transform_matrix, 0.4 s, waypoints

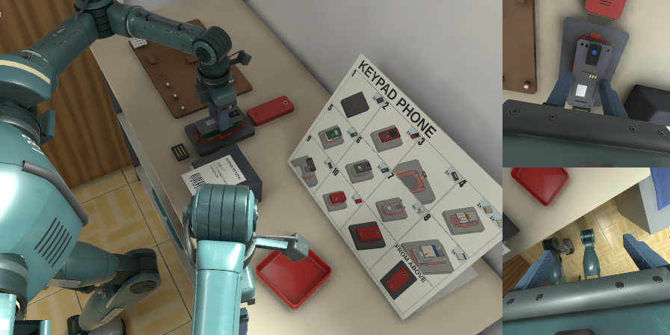R 374 -182 220, 0 0 -100, 0 -100 0, 110. L 431 305 55, 0 0 -100, 29 -96 0, 45. Base. Camera 348 -430 841, 13 58 -80, 98 -21 0
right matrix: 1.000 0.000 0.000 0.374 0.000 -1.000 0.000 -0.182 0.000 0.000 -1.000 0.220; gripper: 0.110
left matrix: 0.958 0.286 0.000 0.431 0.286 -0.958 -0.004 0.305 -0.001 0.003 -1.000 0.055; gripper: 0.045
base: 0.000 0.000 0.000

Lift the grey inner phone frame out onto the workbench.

left matrix: 0.958 0.286 0.000 0.432 0.286 -0.958 -0.006 0.313 -0.001 0.005 -1.000 0.070; gripper: 0.031
